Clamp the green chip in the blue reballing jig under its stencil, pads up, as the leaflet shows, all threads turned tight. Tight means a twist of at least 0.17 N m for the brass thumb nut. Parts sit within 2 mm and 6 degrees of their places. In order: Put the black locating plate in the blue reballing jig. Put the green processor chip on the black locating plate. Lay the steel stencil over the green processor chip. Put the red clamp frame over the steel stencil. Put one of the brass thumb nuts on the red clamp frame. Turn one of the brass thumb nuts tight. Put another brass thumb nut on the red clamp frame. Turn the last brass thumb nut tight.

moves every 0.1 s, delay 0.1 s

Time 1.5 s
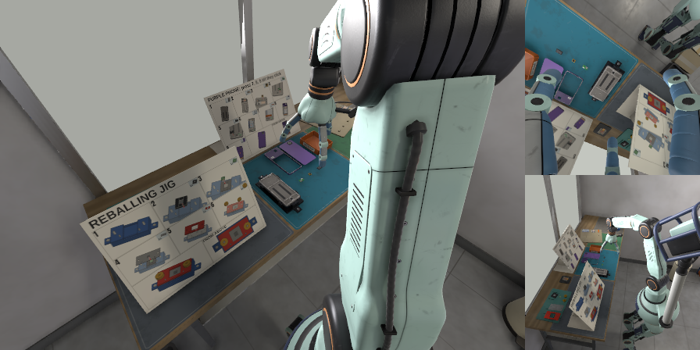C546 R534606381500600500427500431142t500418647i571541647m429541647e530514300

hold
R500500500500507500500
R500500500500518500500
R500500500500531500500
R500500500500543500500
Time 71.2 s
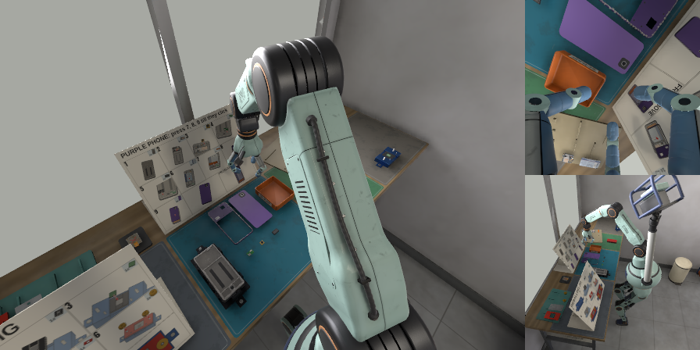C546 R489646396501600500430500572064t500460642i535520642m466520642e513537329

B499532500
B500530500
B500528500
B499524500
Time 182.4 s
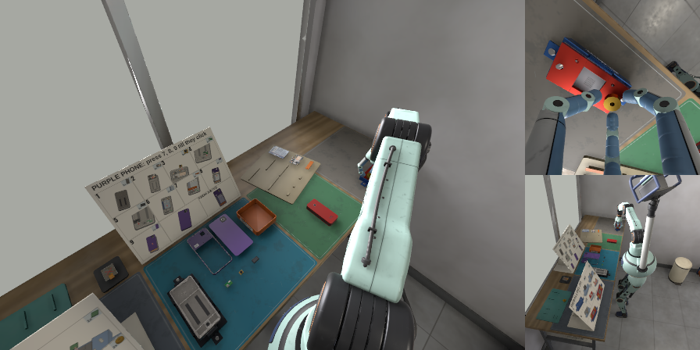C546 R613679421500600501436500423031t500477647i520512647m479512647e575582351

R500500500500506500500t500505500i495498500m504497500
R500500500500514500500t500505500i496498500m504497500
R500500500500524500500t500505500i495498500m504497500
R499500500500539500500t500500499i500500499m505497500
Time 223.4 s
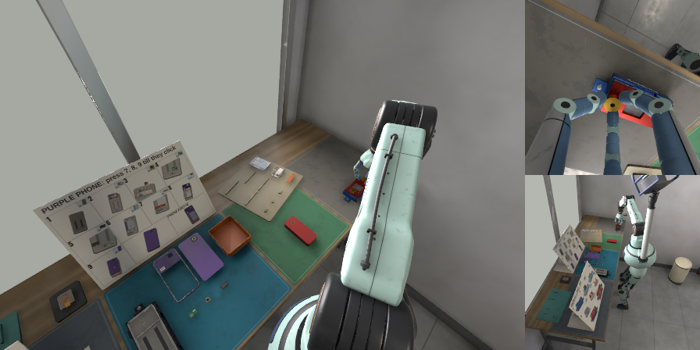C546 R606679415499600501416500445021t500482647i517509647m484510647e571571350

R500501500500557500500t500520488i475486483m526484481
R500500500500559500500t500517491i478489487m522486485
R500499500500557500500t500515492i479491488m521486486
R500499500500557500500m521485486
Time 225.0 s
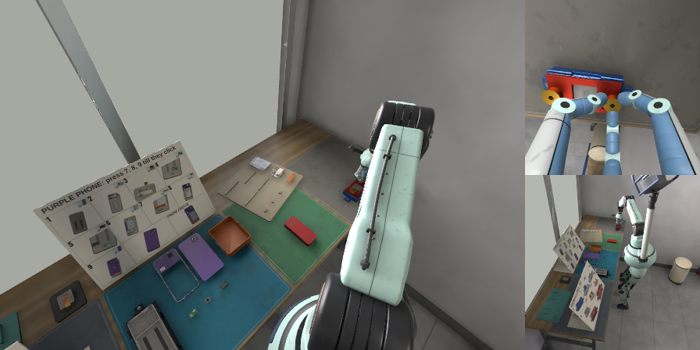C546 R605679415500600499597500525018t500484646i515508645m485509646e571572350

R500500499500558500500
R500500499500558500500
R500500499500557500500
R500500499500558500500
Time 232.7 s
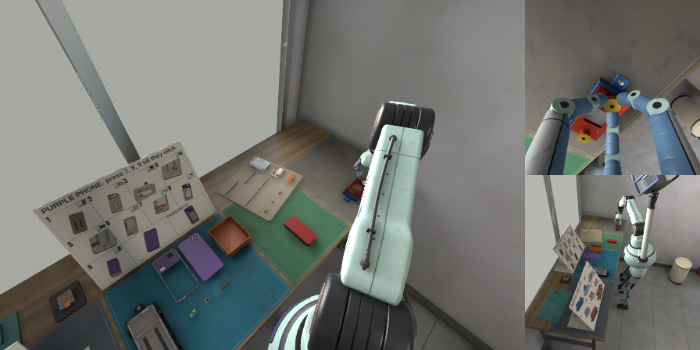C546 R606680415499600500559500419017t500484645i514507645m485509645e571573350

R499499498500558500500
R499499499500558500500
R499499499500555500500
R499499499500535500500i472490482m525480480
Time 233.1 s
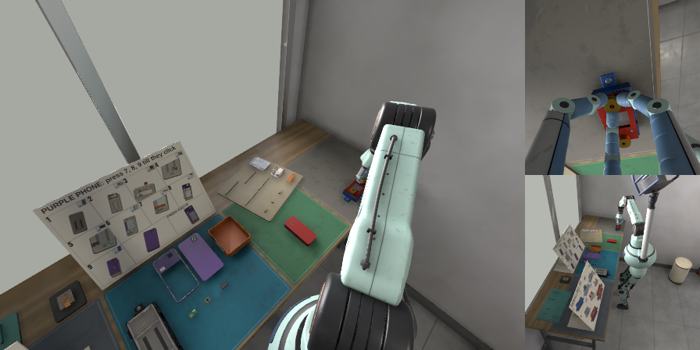C546 R606680415499600500487500401017t500484645i514507645m485509645e571572350

hold
hold
R499499500500500500500
hold
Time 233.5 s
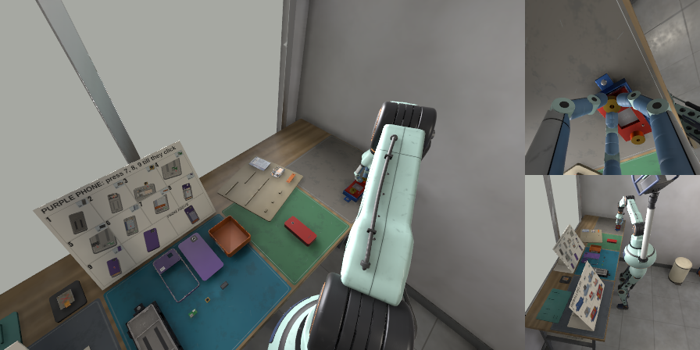C546 R606680415499600501467500406017t500484645i513508645m484508645e571572350

hold
R498498500500499500500t500516492i479491488m520485487
R498498500500497500500t500506498i492497497m507495497
R499498500500493500500t500499500i501500500m499500500
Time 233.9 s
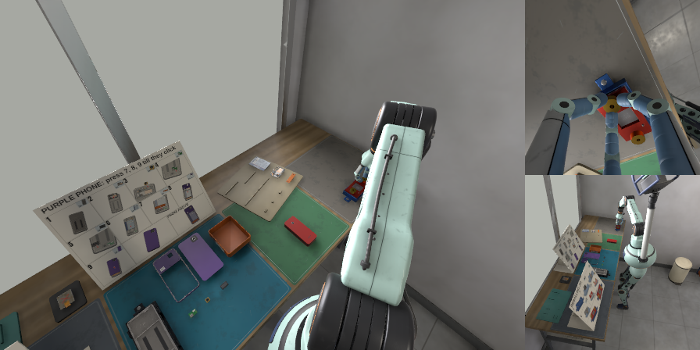C546 R606680415499600501467500406017t500483645i513508645m484508646e571572350

R499498500500486500500t500497500i502501500m497501500
R499499500500469500500t500496499i504502499m496502499
R499499500499452500500
R499500500499446500500m498501500
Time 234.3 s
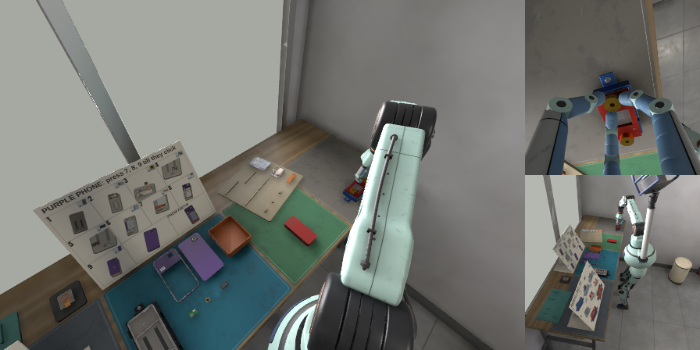C546 R606679415499600500500500400025t500479645i516510645m481510645e571572350

R500500500500444500500
R500500500500445501500
R500500500500445501500t500499501i502501501m500501501
R500500500500446500500t500498501i503502501m499502501
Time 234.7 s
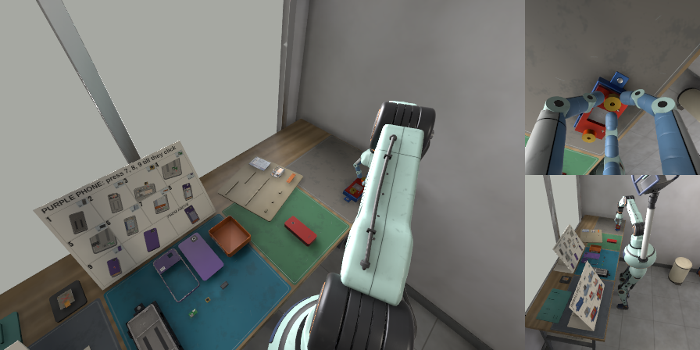C546 R606679415499600499581500441028t500478645i518510645m479510646e571572350

R500500500500444500500t500497501
R500500500500444500500i503501501
R500500500500444500500t500498501i502501501
R500500500500445500500
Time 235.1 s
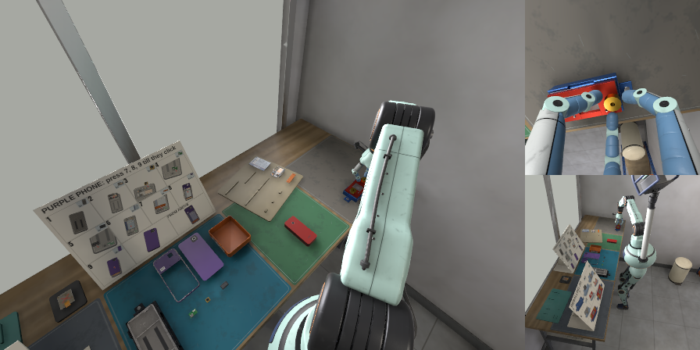C546 R606679415500600499600500510033t500476646i521512646m479512646e571572350

R500500500500445500500
R500500500500446500500
R500500500499445500500
R500500500499445500500
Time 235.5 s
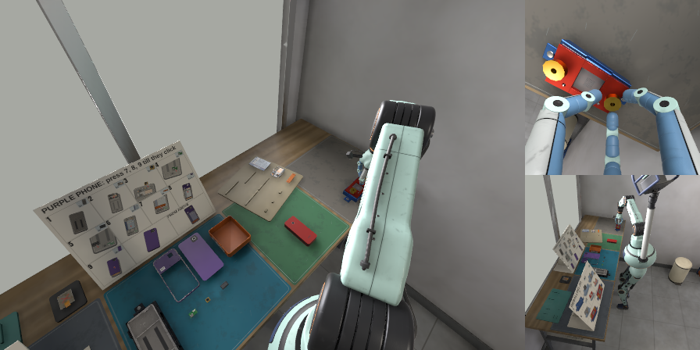C546 R606679415501600500559499581034t500475647i522512647m479512646e571572350

R500500500500446500500
R500500499500445500500
R500500499500446500500
R500500500500445500500
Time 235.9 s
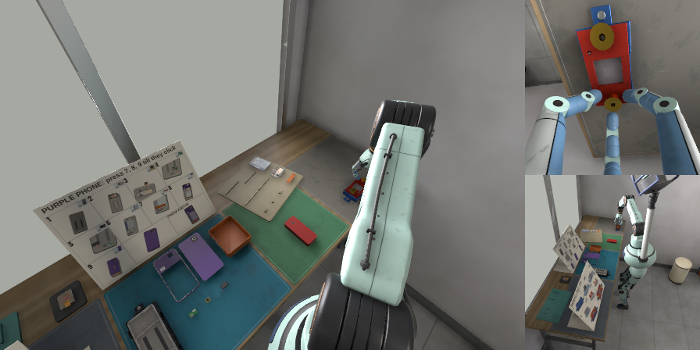C546 R606679415501600501481500598034t500475647i522512647m479512646e571571350

R500500500499445500500
R500500500499444500500
R500500500500445500500
R500500500500446500500
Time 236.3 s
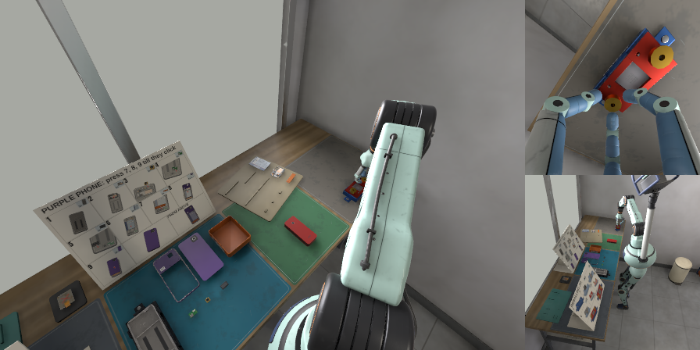C546 R606679415500600501409500542034t500475647i522512647m479512646e571571350

R500500500500446500500
R500500500500445500500
R500500500500445500500
R500500500500445500500
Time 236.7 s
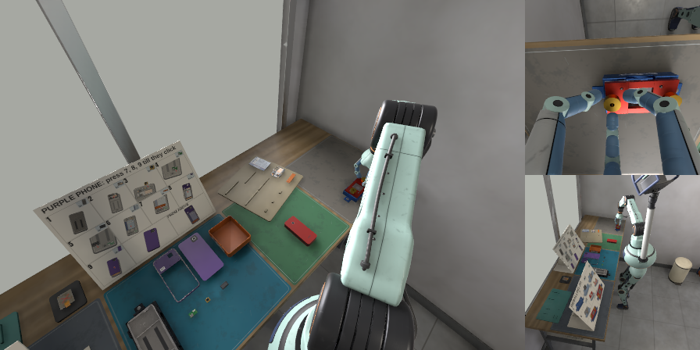C546 R606679415500600501404500472034t500475647i522512647m479512646e571571350

R500500500500448500500
R500500500500469500500
R500500500500488500500
hold
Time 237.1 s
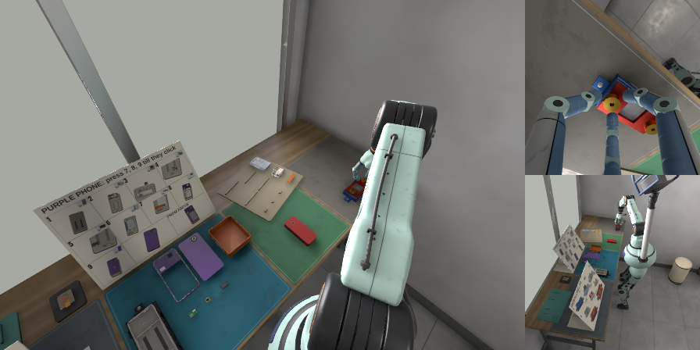C546 R606679415499600501436500423034t500475647i522512647m479512646e571571350

hold
R500501500t500505500i496497500m504498500
R500501501500501500500
R500501501500503500500t500505500i495497500m504498500
R500501500500506500500t500505500i500501500m504498500
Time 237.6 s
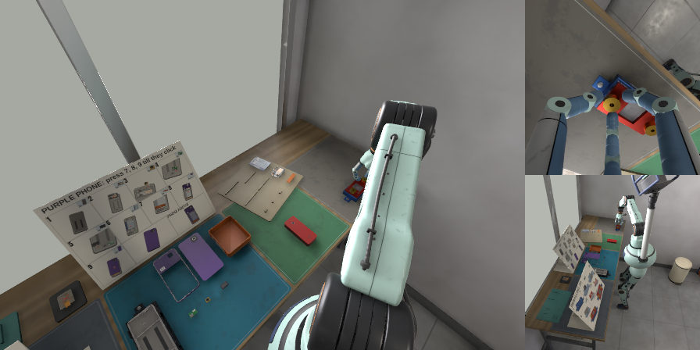C546 R606679415499600501436500423029t500478647i520511647m481511647e571572350

R500500500500514500500t500505500i502502500m504498500
R500500500500524500500t500505500m504497500
R500500500500537500500t500503498i495498498m503497498
R500500499500548500500t500507496i488494495m508495495
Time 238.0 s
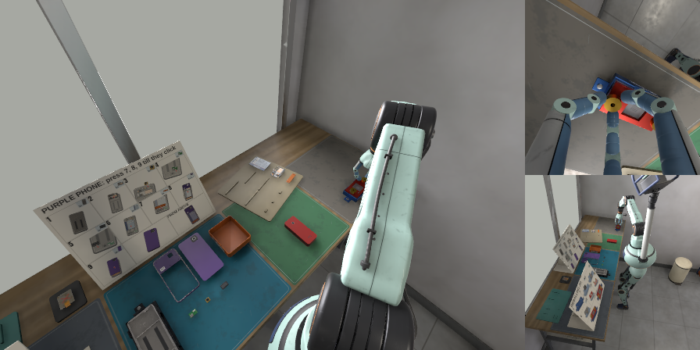C546 R606679416499600501421500439023t500482647i520511647m484510647e571572350

R500500499500553500500t500512493i483490492m514492491
R500500499500554500500t500516492i482489490m518490489
R500500499500555500500t500516492m519490489
R499499499500554500500i483489490
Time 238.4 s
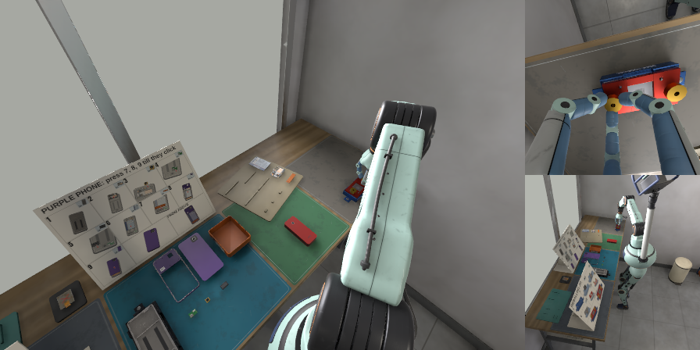C546 R606680415500600501400500510018t500483646i515509645m485508646e571572350

R499499499500553500500
R499499500500553500500
R499499500500554500500
R499499500500555500500
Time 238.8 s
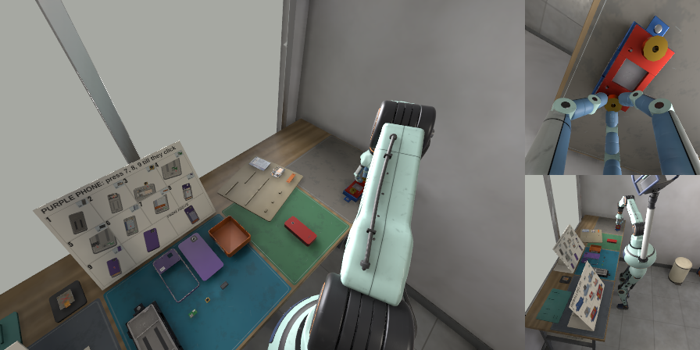C546 R606680415501600500447500585018t500484646i515509645m485507645e571572350

R499499500500554500500
R499499500500555500500
R499499500501554500500
R499499500501553500500
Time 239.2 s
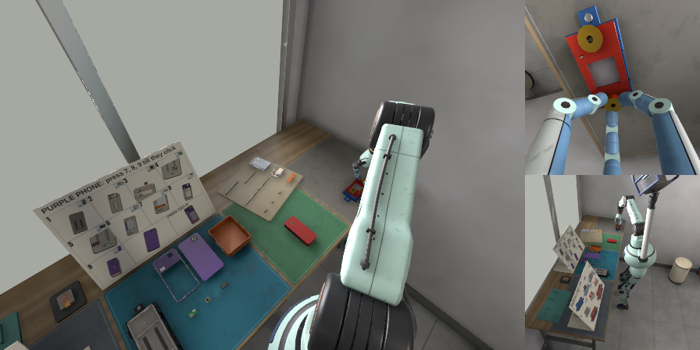C546 R606680415501600499516500599018t500484646i515509645m485507645e571572350

R500499501500554500500
R500499501500554500500
R500499501500555500500
R500500501500554500500
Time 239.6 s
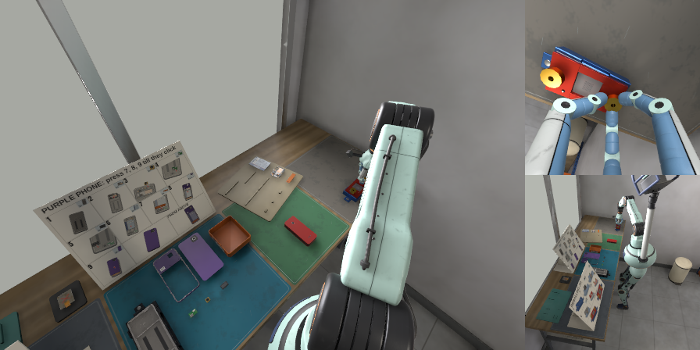C546 R606680415500600499582500557018t500484646i515509645m486508645e571572350

R500500501500555499500
R500499501500554499500
R501499501501551500500i481490489m516489490
R501500501501545500500t500512494i483494492m512488492
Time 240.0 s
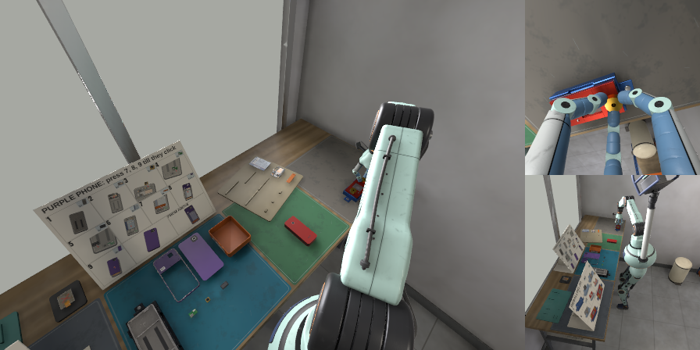C546 R605680415500600499598500479018t500484646i517506645m488511645e571573350

R501500500500541500500t500510496i486499495m507487494
R500499500500537500500t500512494i483501493m508483492
R500499499500533500500t500513493i480502492m509481491
R500500499500530499500t500515492i478501490m511478489
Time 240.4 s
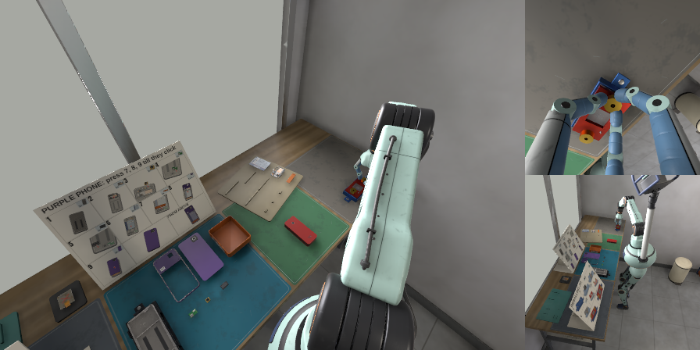C546 R606680416499600499567500426018t500484646i518502645m489513645e571573350

R500500499500527499500i477502490m510478489
R500499499500523500500i477503490m510477489
R500499499500514500500i477504491m509476489
Ri477505491m508475489
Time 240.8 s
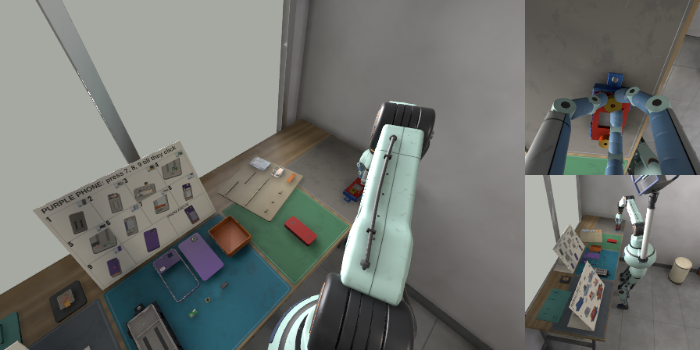C546 R606680415499600500533500406018t500484646i517502645m489513645e571573350

hold
Ri476506491
Rt500511495i482502493m509482492
Rt500504498i494500498m503494498
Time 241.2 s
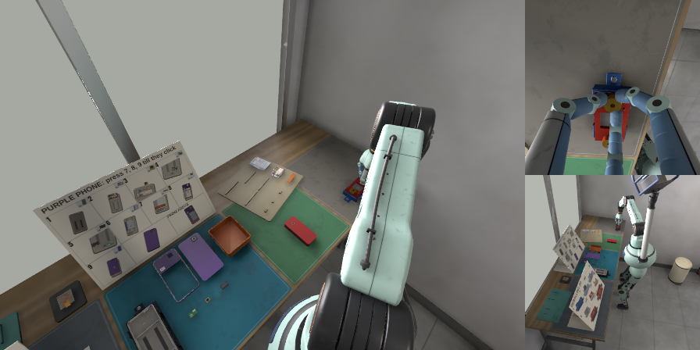C546 R606680415499600500530500405018t500483646i516506645m489513645e571572350

Rt500500499i503497500m499501500
Rt500498499i504499499m497503500
Rt500496499i505499499m495503500
Rt500483500i516507500m481507501
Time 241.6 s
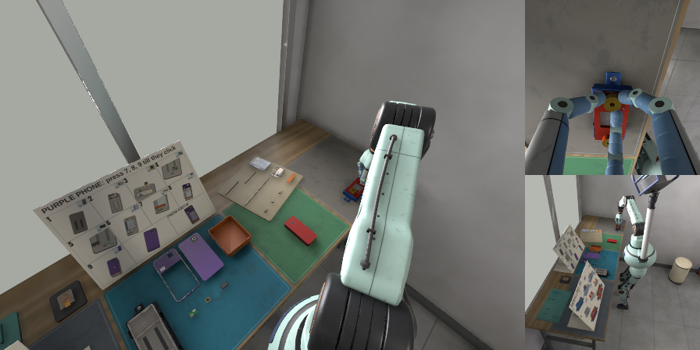C546 R606680415499600500529500404024t500480646i518507645m487515645e571572350

Rt500481500i516510501m480506501
Rt500486501i512510502m484504501
Ri505507501m492501500
hold
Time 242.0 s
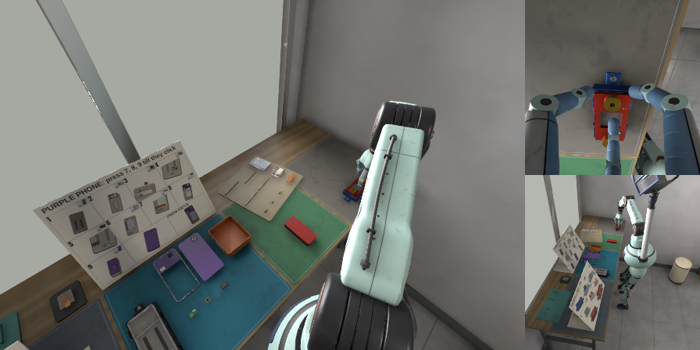C546 R606680415499600500529500404058t500462646i533516646m469520647e571572350

Ri500502500
hold
R500498500
R500495500
R501491500
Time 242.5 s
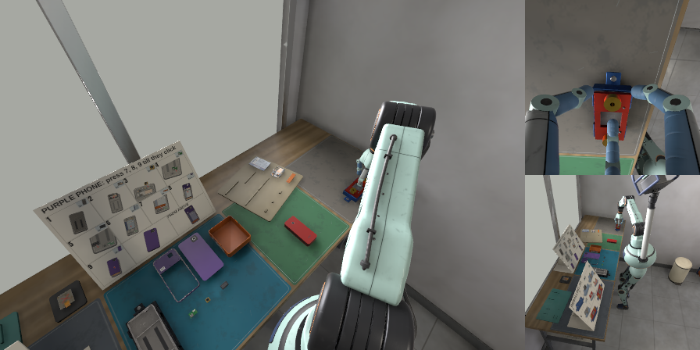C546 R606679415499600500529500404060t500462647i533519647m468519646e571572350

R502482499
R503474496
R507467493
R510463489
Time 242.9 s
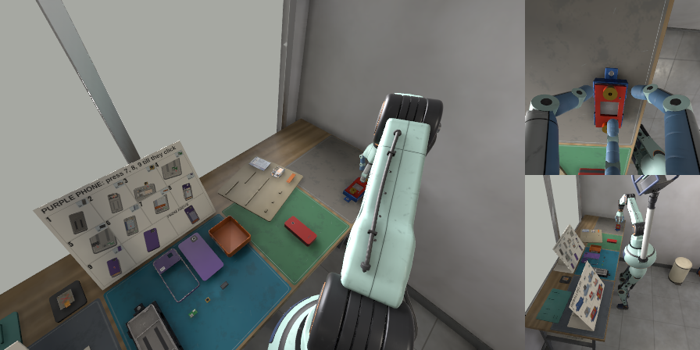C546 R607668414500600500529500404060t500462647i533519647m467519646e571564347

R512463488
R511467488
R509475491
R505484494
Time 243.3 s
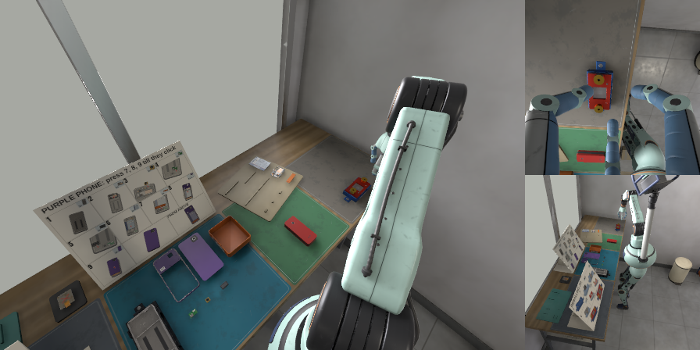C546 R611655409500600500529501404060t500462647i533519647m467519646e571556343

R503492497
hold
hold
hold
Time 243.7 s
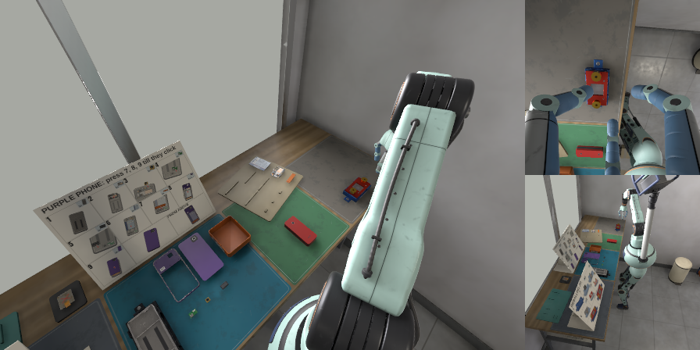C546 R612652408499600500529500404060t500462647i533519647m467519646e572554341

hold
hold
hold
hold
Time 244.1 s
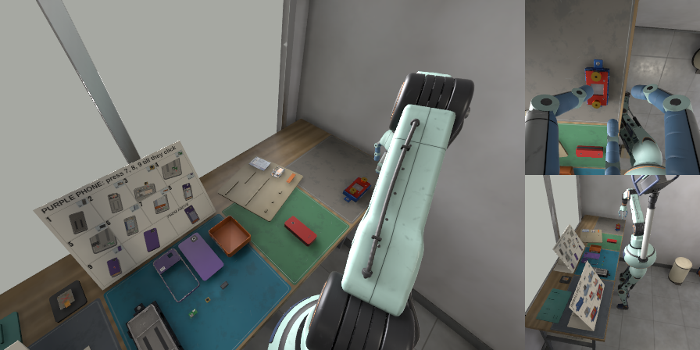C546 R612652408499600500529500404060t500462647i533519647m467519646e572554341

hold
hold
hold
hold
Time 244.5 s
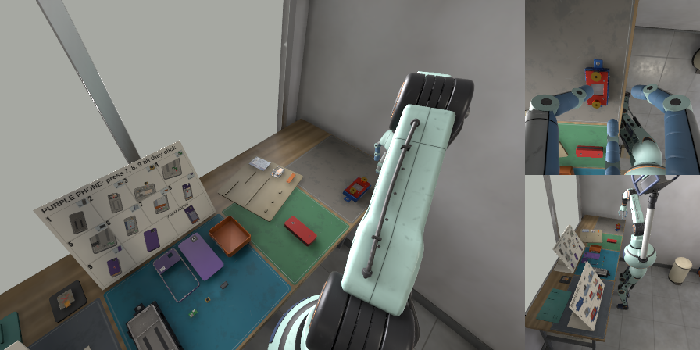C546 R612652408499600500529500404060t500462647i533519647m467519646e572554341

done
